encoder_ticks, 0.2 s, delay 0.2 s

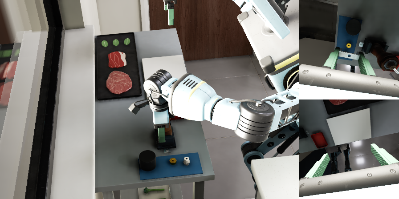R joints 159 45 -98 96 -60 106 -126, 465 -247 319, 1 0 -100, 0 -100 0, 110. L joints 143 41 -107 87 108 -90 41, 561 255 165, 0 -1 -100, -6 -100 1, 48. Torso joints 373. Camera 656 1341 1235, -4 -76 -65, -99 10 -5
3856,2561,934,3142,1364,3256,611,110,3677,2513,830,3043,3278,1026,2511,48,373

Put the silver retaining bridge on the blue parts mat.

3856,2561,934,3143,1364,3256,611,110,3584,2525,787,3079,3210,1142,2512,38,374
